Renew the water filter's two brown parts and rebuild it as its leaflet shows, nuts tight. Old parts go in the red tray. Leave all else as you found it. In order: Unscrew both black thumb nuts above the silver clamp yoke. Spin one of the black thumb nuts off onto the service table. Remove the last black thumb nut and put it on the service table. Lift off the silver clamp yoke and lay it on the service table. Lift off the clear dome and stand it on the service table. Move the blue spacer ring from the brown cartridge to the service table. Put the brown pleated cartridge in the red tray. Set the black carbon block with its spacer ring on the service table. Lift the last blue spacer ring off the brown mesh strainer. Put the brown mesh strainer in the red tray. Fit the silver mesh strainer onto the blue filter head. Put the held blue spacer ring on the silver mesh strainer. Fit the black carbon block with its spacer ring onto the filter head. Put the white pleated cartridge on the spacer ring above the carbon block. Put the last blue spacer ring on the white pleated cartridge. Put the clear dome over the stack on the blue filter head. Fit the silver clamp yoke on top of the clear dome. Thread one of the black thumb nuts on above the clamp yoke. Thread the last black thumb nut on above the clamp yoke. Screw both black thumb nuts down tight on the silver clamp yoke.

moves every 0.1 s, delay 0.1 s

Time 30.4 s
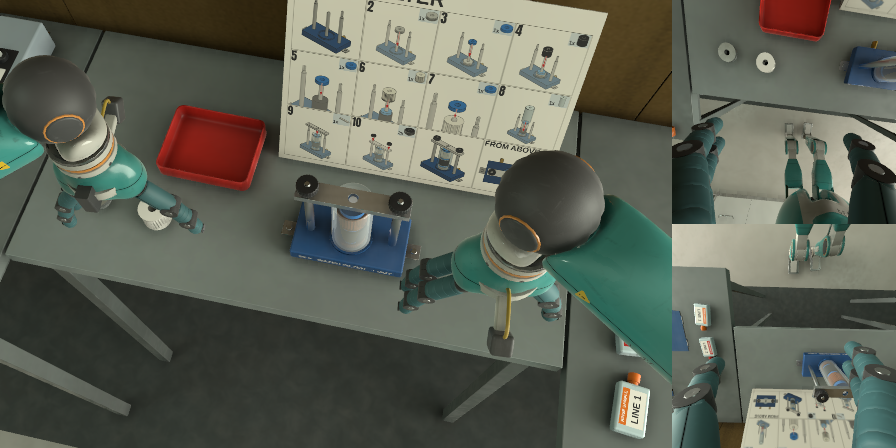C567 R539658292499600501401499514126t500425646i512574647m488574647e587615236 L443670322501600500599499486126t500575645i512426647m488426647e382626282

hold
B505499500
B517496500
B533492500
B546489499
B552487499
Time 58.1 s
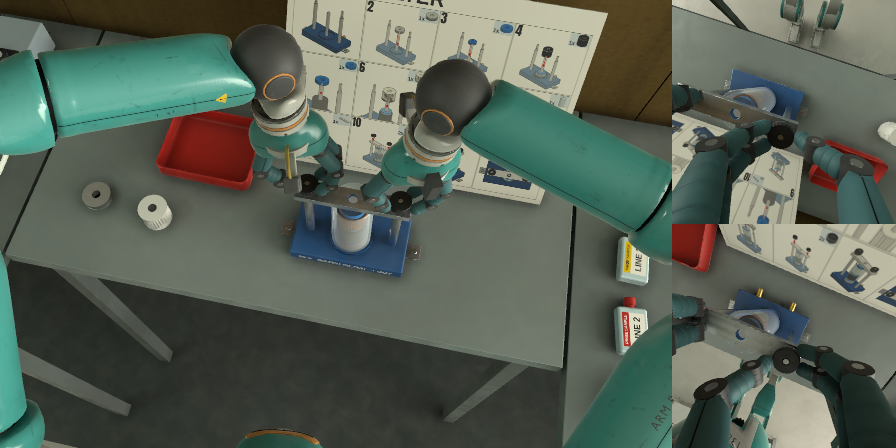C567 R523685334488599503597511522023t500481646i512521646m488520647e590633288 L493684341512599497401511493024t500519645i512477648m488479647e421611310

Rt500523489i500481493 Lt500505500i500497499
Rt500523488i500481492m500481492 Lt500504500m500498499
Lt500503500i500499499
Ri500481493 Li500501500
Lt500501501i500501500
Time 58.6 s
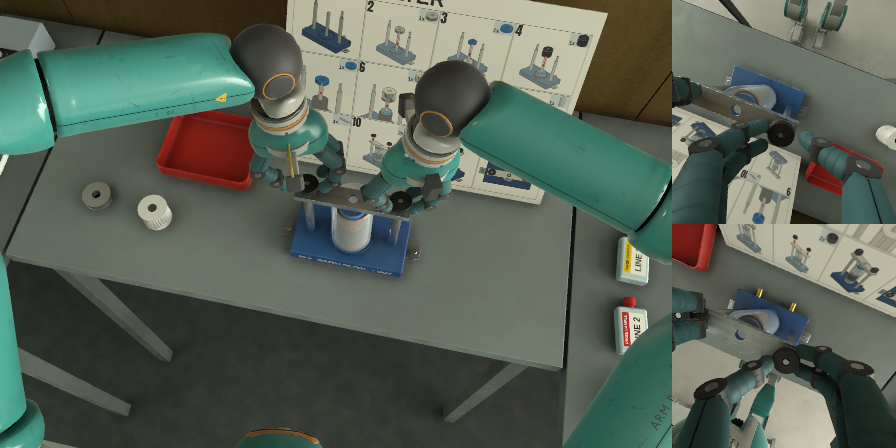C567 R523685334488599503597511522020t500482644i512520646m488517646e590633288 L493684341512599497401511491034t500525645i512475647m488475646e421611310

Rt500524488i500480492m500481492 L500500499
hold
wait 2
R500499500503477500500e500500500 L500500500502523499500
R500499500505454499500 L500501500505546499500
R500499500506445499500 L500501501506555499500e494512507
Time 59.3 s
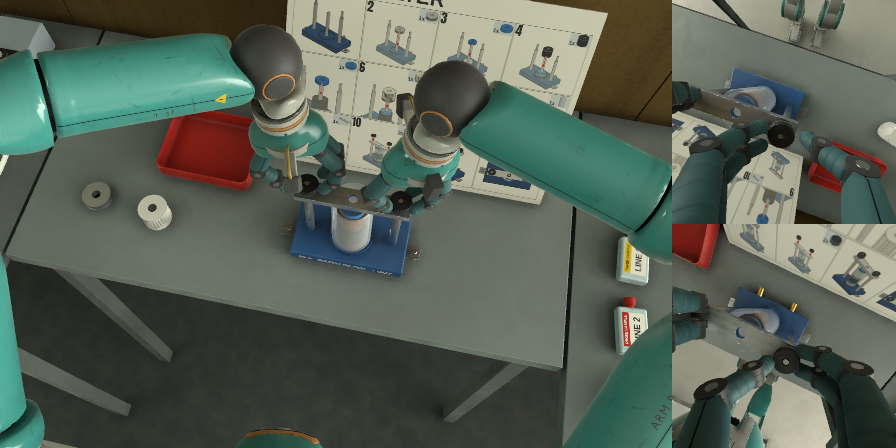C567 R523685334488599503593510534020t500482644i512520646m488517646e590634288 L493684341512599497401512504034t500526646i512475647m488475646e421612310

R500499500507444499500 L500500501506556499500
R500499500507444499500t500524488i500479492m500480492e502506501 L501500501506556498500
R499499500507444499500 L501501500506556498500
R499499501507444499500i500478491 L500501500507556499500
R499499501507443499500m500479491 L500501500507557499500
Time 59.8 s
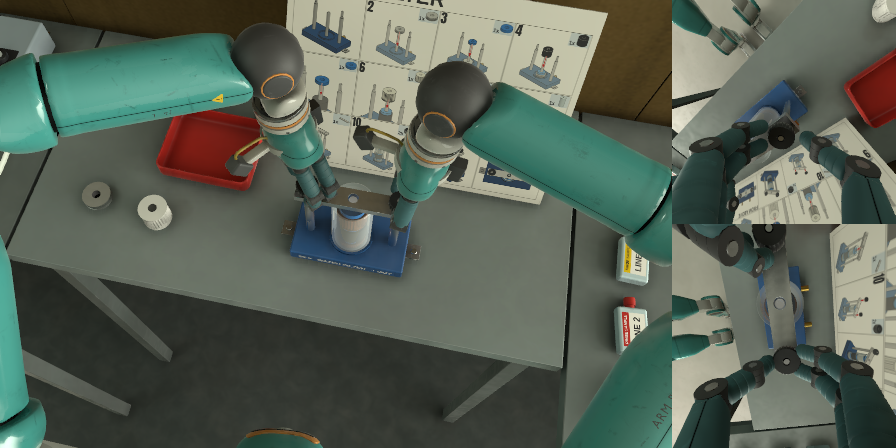C567 R524685334489599503520500598019t500483644i512520646m488518646e591637288 L493684341512599497453509588034t500526646i512475647m488475646e418619315

R499499501507443499500e500505502 L500500500506556499500e499510505
R498499500507444499500 L500500500506556499500
R498498500507444499500 L501500499506556498500
R497498500507443499500 L500500499506556498500
R497498500507443499500t500522490i500477490e499505502 L500500499506556499500e500509504
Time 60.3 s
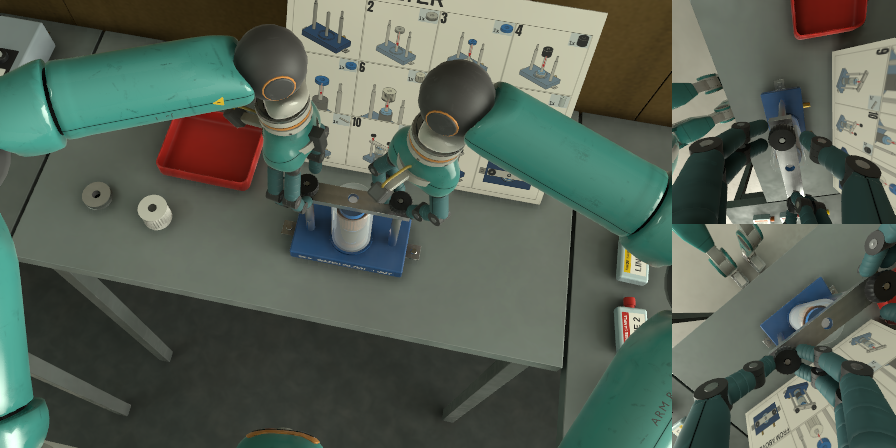C567 R525685334489599502426490566019t500484643i512521647m488518647e591642290 L494684341512599497552496585034t500526646i512475647m488475646e417625318

R497498499507443500500 L500500499507556499500
R497498499507443500500 L500500498507556498500
R497499498507443500500 L499500498506556498500
R497498498507444499500e500505501 L500500499506556499500e498508502
R497499498506443499500 L500500498506556499500
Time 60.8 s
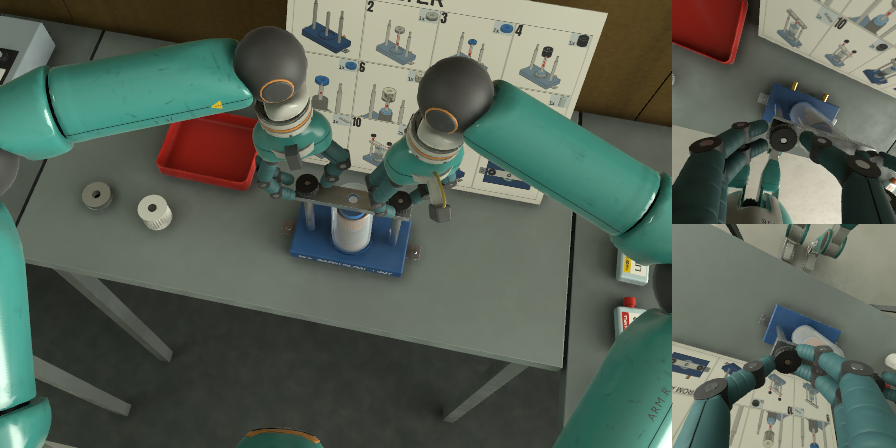C567 R525685335489599503406490469019t500483643i512521646m488518647e591646291 L494684341512599498599488499034t500526646i512475647m488475646e416631320

R498499497506443499500t500521490 L500499498506556498500
R499499497506444499500e500505501 L499500498506556498500
R499499497506444499500i500479491m500481491 L500500499507556498500
R500499498506443499500 L500500499507556499500
R500499498506443499500t500524489m500481491 L500500499506557499500e501506502
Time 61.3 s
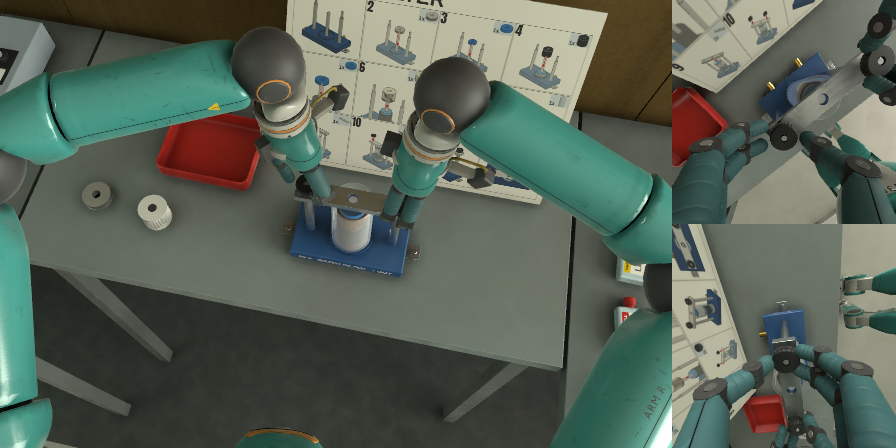C567 R524685335489599503479501402019t500482644i512520646m488517647e590648292 L493684341512599498549492413034t500526646i512475647m488475646e415636322

R500499498507444499500t500519492i500484494m500485494e500504501 L500500499506557498500t500495500i500504500m500504500
R500499499507444499500t500507498i500494499m500495499 L499500500506556498500t500494500i500505500m500505500
R500499499506447499500t500500499i500501500m500501500 L499499500506552499500t500494500i500505500
R500499500504467499500t500499499i500502500m500502500 L500500500504533499500t500495500i500505500m500505500
R500500500501492500500t500498499i500503500m500503500 L500500500501509500500t500499500i500502500m500502500
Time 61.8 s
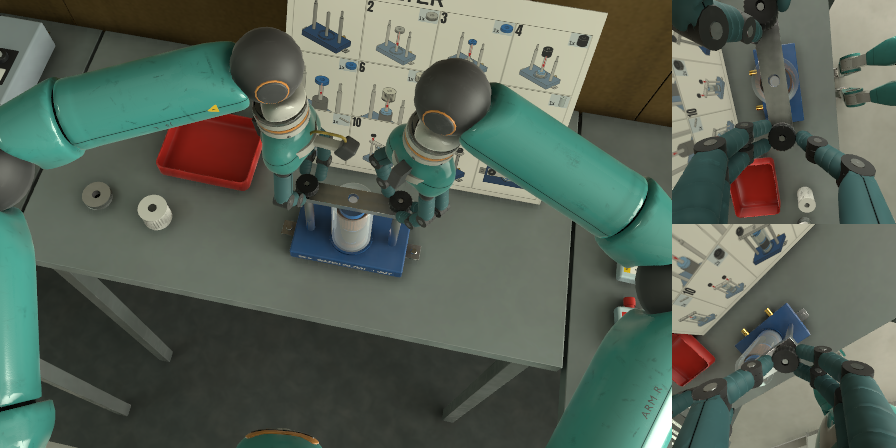C567 R523685335488599503572511432022t500480645i512520646m488517647e589652293 L493684340512599497451503413025t500521646i512479647m488479646e416640323

R501500500498520500500t500498500i500503500m500503500e500495499 L500500500498479500500t500488495i500509497m500508497
R501500501495543501500t500498500m500503500 L501500500495456501500t500478489i500517493m500515494
R501500500494554502500i500501500 L500500500494445502500t500476488i500518493m500517493
R501501500493555502500i500499500m500504500e503495497 L500500501494444502500t500477490e499490498
R501500500493556502500t500498501i500500501 L500499501494444501500t500477490
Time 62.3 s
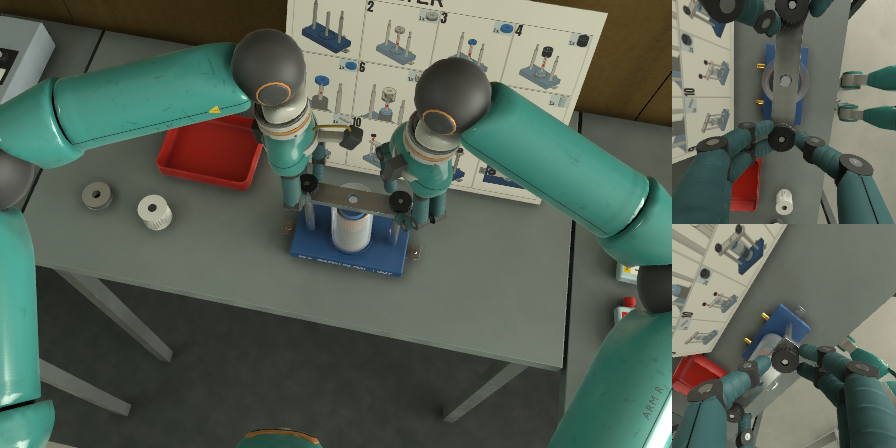C567 R524685335488599503538507408029t500477644i512524646m488522647e590651293 L494685340512599498491499400020t500518645i512481646m488481646e416638322

R500500500493556501500 L500499501493443501500t500477489m500516494
R500500500493556501500e502492497 L500499501493443501500
R500500500493556501500t500499500i500501500e501494498 L500499501493444502500e501489496
R501499500494555501500t500499500e501494498 L499499501493444502500
R500500499494555502500 L499499501494444501500
